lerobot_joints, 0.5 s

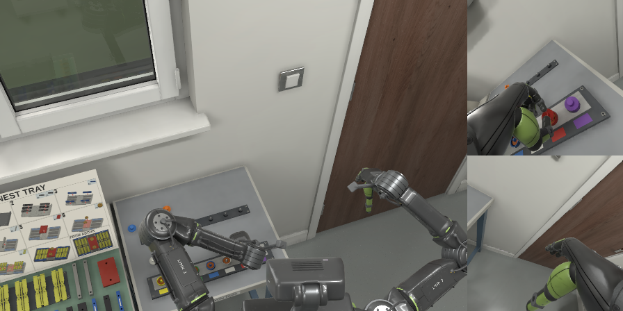R joints 97 63 -60 114 -101 98 -133, 452 -280 1038, 0 0 -100, 100 0 0, 96, tips 15 -12 123, 21 106 124, 4 106 125, -13 107 122, -28 104 102. L joints 112 29 -117 137 57 -88 127, 383 106 836, 5 1 -100, -96 -26 -5, 2, tips 18 -33 107, 19 -57 108, 7 -44 67, -10 -42 59, -22 -40 54. Torso joints 292. Base. Camera -444 207 2406, 62 -5 -78, -8 -100 0
{"right_j1.pos": 96.7, "right_j2.pos": 62.9, "right_j3.pos": -60.0, "right_j4.pos": 114.2, "right_j5.pos": -101.1, "right_j6.pos": 97.7, "right_j7.pos": -132.9, "right_grip.pos": 100, "right_thumb_x.pos": 15.0, "right_thumb_y.pos": -12.0, "right_thumb_z.pos": 123.1, "right_index_x.pos": 21.1, "right_index_y.pos": 105.7, "right_index_z.pos": 124.2, "right_middle_x.pos": 4.0, "right_middle_y.pos": 106.3, "right_middle_z.pos": 125.3, "right_ring_x.pos": -12.5, "right_ring_y.pos": 106.7, "right_ring_z.pos": 121.6, "right_little_x.pos": -28.1, "right_little_y.pos": 104.4, "right_little_z.pos": 102.2, "left_j1.pos": 111.6, "left_j2.pos": 28.6, "left_j3.pos": -116.8, "left_j4.pos": 137.1, "left_j5.pos": 57.3, "left_j6.pos": -87.9, "left_j7.pos": 127.2, "left_grip.pos": 3, "left_thumb_x.pos": 17.6, "left_thumb_y.pos": -33.0, "left_thumb_z.pos": 106.9, "left_index_x.pos": 18.7, "left_index_y.pos": -57.2, "left_index_z.pos": 108.4, "left_middle_x.pos": 6.7, "left_middle_y.pos": -43.7, "left_middle_z.pos": 67.0, "left_ring_x.pos": -9.9, "left_ring_y.pos": -41.9, "left_ring_z.pos": 59.5, "left_little_x.pos": -21.6, "left_little_y.pos": -40.1, "left_little_z.pos": 54.0, "t1.pos": 291.9, "forward.pos": 0.0, "left.pos": 0.0, "turn_left.pos": 0.0}

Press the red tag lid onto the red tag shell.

{"right_j1.pos": 96.8, "right_j2.pos": 62.9, "right_j3.pos": -60.0, "right_j4.pos": 114.2, "right_j5.pos": -101.1, "right_j6.pos": 97.7, "right_j7.pos": -132.9, "right_grip.pos": 100, "right_thumb_x.pos": 14.9, "right_thumb_y.pos": -12.0, "right_thumb_z.pos": 123.1, "right_index_x.pos": 21.1, "right_index_y.pos": 105.6, "right_index_z.pos": 124.3, "right_middle_x.pos": 3.9, "right_middle_y.pos": 106.3, "right_middle_z.pos": 125.3, "right_ring_x.pos": -12.6, "right_ring_y.pos": 106.7, "right_ring_z.pos": 121.6, "right_little_x.pos": -28.2, "right_little_y.pos": 104.3, "right_little_z.pos": 102.2, "left_j1.pos": 110.6, "left_j2.pos": 28.7, "left_j3.pos": -117.6, "left_j4.pos": 137.0, "left_j5.pos": 55.9, "left_j6.pos": -87.8, "left_j7.pos": 127.5, "left_grip.pos": 0, "left_thumb_x.pos": 17.6, "left_thumb_y.pos": -35.1, "left_thumb_z.pos": 105.8, "left_index_x.pos": 18.7, "left_index_y.pos": -52.9, "left_index_z.pos": 106.3, "left_middle_x.pos": 6.7, "left_middle_y.pos": -43.7, "left_middle_z.pos": 67.0, "left_ring_x.pos": -9.9, "left_ring_y.pos": -41.9, "left_ring_z.pos": 59.4, "left_little_x.pos": -20.6, "left_little_y.pos": -40.0, "left_little_z.pos": 55.0, "t1.pos": 291.9, "forward.pos": 0.0, "left.pos": 0.0, "turn_left.pos": 0.0}
